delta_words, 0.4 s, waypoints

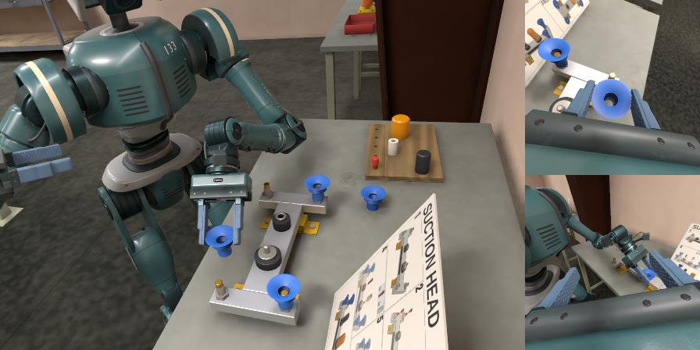R -384 313 567, 81 18 55, 58 -20 -79, 110. L -147 513 549, -9 63 -77, -99 2 13, 54. Base. Camera 1500, -7 57 82, 99 13 0

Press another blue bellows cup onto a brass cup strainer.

L left 2 near 22 close 8 B500500500
